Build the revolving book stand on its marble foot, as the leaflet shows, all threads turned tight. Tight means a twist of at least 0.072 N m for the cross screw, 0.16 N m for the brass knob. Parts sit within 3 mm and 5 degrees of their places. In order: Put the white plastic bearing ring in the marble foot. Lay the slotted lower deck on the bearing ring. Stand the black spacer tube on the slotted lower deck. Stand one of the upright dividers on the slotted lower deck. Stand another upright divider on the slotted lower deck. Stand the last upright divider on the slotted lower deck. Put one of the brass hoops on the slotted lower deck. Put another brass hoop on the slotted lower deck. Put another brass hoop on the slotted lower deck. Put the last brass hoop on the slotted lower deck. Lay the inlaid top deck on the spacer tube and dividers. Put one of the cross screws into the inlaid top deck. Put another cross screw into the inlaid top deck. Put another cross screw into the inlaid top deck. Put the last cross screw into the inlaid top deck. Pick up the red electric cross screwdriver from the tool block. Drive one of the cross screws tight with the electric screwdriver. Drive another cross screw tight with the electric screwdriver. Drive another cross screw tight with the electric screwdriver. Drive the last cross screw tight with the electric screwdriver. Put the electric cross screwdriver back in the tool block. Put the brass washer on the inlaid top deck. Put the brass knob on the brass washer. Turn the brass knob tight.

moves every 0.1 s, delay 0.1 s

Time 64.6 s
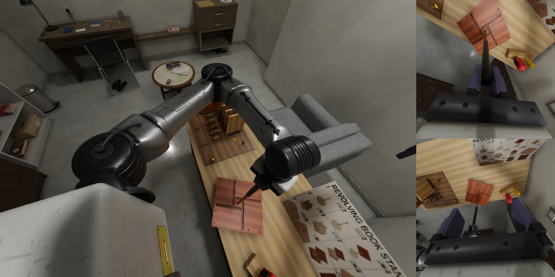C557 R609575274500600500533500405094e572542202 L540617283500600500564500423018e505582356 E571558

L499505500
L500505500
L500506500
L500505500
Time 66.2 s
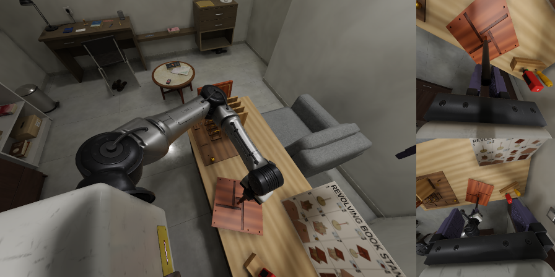C558 R609570272500600500533500406094e573537200 L540654280500600500564500423018e499600351 E571558

L500530500
L500522500
L500517500
L500514500e500504498
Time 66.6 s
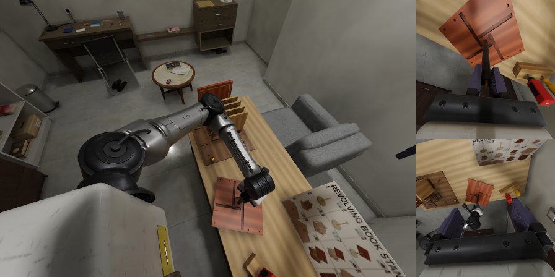C557 R609575274500600500533500405094e572542202 L540672283500600500564500423018e498611352 E571558

L500508500
hold
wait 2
L500500500500500500514
hold
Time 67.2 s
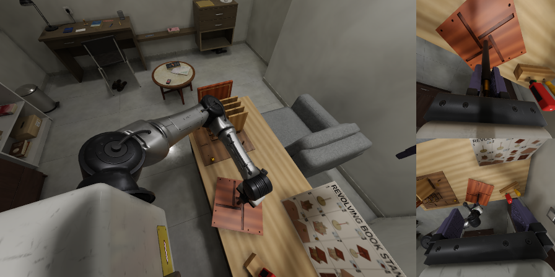C557 R609575274500600500533500405094e572542202 L540675283500600500564500423018e499612351 E571558

hold
hold
hold
hold
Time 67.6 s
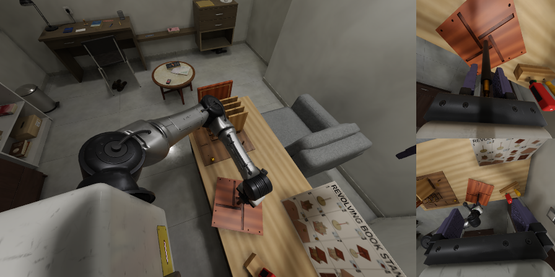C557 R609575274500600500533500405094e572542202 L540675283500600500564500423032e499612351 E571558

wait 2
L500489500
L500479500
L501473501
L500474500
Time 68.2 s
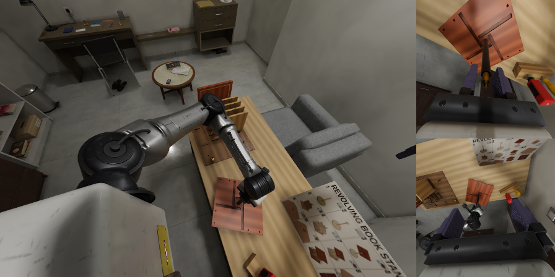C557 R609575274500600500533500405094e572542202 L540667283500600500563500423032e499608353 E571558

L500478500
L500485500
L500492500
hold
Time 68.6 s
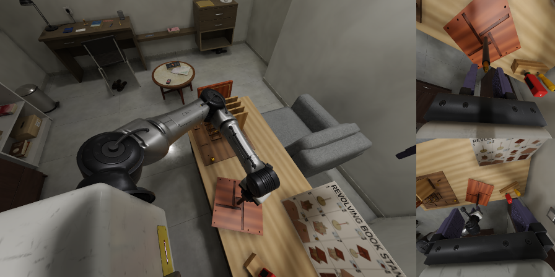C557 R609575274500600500533500405094e572542202 L540660283500600500564500423032e500605354 E571558

hold
hold
R500498500 L500499500e501496500
R500493500e500492500 L500493500e501490500
R500485500e500485500 L500485500e500483500
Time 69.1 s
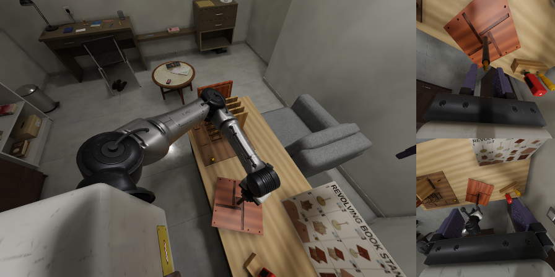C557 R609574274500600500533500405094e572541202 L540659283500600500564500423032e500604354 E571558

R500478500e500479500 L500478500e500479500
R500473500e499476501 L500473500e500476501
R500473500e498476502 L500473500e500476501
R500478500e499479501 L500478500e500478500
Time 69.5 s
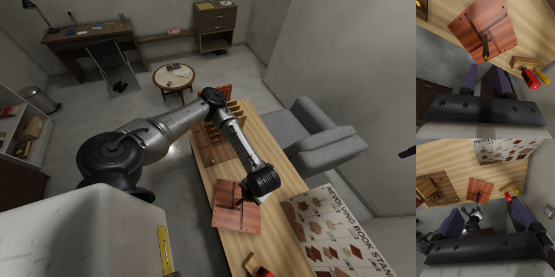C558 R611569273500600500533500406094e574537201 L542654281500600500564500423032e502600352 E571558

R500481500e500481500 L500480500e500480500
R500481500e500481500 L500481500e500480500
R500481500e500480500 L500481500e500480500
R500481500e500480500 L500481500e500481500
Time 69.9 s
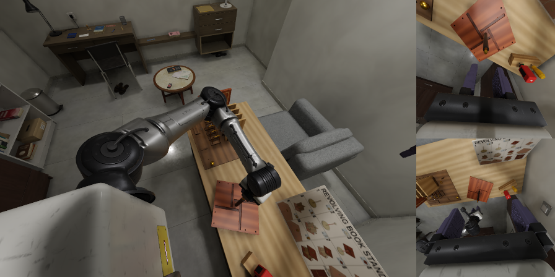C558 R611570270500600500531500405094e573539200 L542655280500600500562500422032e504601352 E571558

R500485500e501482499 L500485500e499483499
R500492500e502489498 L500492500e499488499
hold
hold
